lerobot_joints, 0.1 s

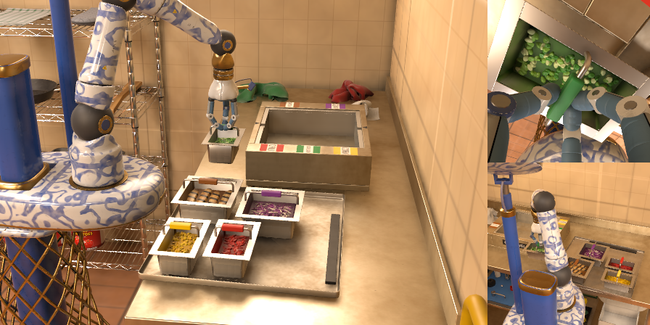R joints -60 14 -25 112 7 56 121, 373 239 174, -1 -1 -100, 0 -100 1, 8, tips 0 -17 146, 7 8 142, -6 8 142. Torso joints 583. Base. Camera 669 -1496 814, -12 91 -40, 99 13 -1
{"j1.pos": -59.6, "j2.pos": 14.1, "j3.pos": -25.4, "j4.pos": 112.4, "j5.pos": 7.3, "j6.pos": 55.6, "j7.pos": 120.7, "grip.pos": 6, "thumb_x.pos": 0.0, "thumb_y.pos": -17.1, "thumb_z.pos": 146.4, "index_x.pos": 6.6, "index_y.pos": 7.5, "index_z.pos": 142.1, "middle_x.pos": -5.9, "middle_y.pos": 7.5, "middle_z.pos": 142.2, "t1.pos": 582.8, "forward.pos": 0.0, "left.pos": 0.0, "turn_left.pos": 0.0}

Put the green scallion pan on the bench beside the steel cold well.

{"j1.pos": -58.3, "j2.pos": 17.9, "j3.pos": -24.2, "j4.pos": 115.7, "j5.pos": 10.0, "j6.pos": 48.6, "j7.pos": 118.5, "grip.pos": 0, "thumb_x.pos": 0.0, "thumb_y.pos": 0.2, "thumb_z.pos": 137.6, "index_x.pos": -2.4, "index_y.pos": -1.6, "index_z.pos": 135.1, "middle_x.pos": 3.0, "middle_y.pos": -1.6, "middle_z.pos": 135.2, "t1.pos": 583.0, "forward.pos": 0.1, "left.pos": 0.0, "turn_left.pos": 0.0}
